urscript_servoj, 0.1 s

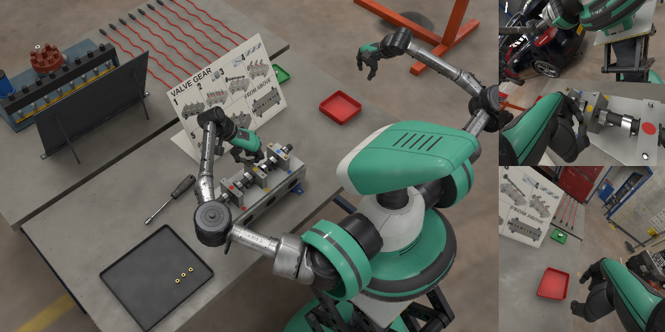R joints 123 87 -89 114 -102 86 -140, 472 -400 251, -1 0 -100, 97 -26 -1, 22, tips 15 21 124, 16 72 125, 6 44 74, -10 40 66, -21 39 60. L joints 103 34 -87 76 128 -92 -82, 496 91 153, 1 1 -100, 61 79 2, 0, tips 17 -35 106, 19 -56 108, 6 -44 66, -10 -40 59, -21 -40 53. Torso joints 227. Base. Camera -257 697 1404, 47 -38 -80, -65 -76 -2
servoj([2.1478, 1.5134, -1.5493, 1.9858, -1.7875, 1.4924, -2.4389]) # right
rq_move(196) # right
set_thumb([0.015, 0.021, 0.124]) # right
set_index([0.016, 0.072, 0.125]) # right
set_middle([0.006, 0.044, 0.074]) # right
set_ring([-0.010, 0.040, 0.066]) # right
set_little([-0.021, 0.039, 0.060]) # right
servoj([1.7940, 0.5941, -1.5240, 1.3317, 2.2410, -1.6074, -1.4395]) # left
rq_move(255) # left
set_thumb([0.017, -0.035, 0.106]) # left
set_index([0.019, -0.056, 0.108]) # left
set_middle([0.006, -0.044, 0.066]) # left
set_ring([-0.010, -0.040, 0.059]) # left
set_little([-0.021, -0.040, 0.053]) # left
set_torso([0.227])
set_base([0.000, 0.000, 0.0000])

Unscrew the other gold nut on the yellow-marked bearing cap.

servoj([2.1474, 1.5136, -1.5495, 1.9866, -1.7884, 1.4923, -2.4385]) # right
set_index([0.016, 0.073, 0.125]) # right
servoj([1.8291, 0.7759, -1.5684, 1.5688, 2.1776, -1.2808, -0.9895]) # left
rq_move(254) # left
set_thumb([0.018, -0.041, 0.103]) # left
set_index([0.020, -0.049, 0.104]) # left
set_middle([0.006, -0.044, 0.064]) # left
set_ring([-0.010, -0.041, 0.057]) # left
set_little([-0.021, -0.041, 0.052]) # left
set_base([0.000, 0.000, 0.0001])
